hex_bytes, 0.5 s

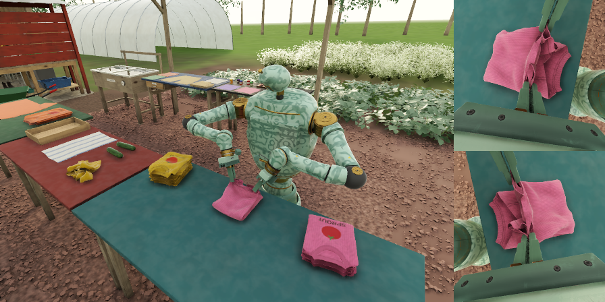R 17 695 980, 19 87 -45, -61 -25 -75, 3. L 125 695 901, -50 87 4, 52 26 81, 4. Base. Camera 786, -1 48 88, 100 2 0

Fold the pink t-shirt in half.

7646719166F38167C6F9276198491B900803832FFF800800800
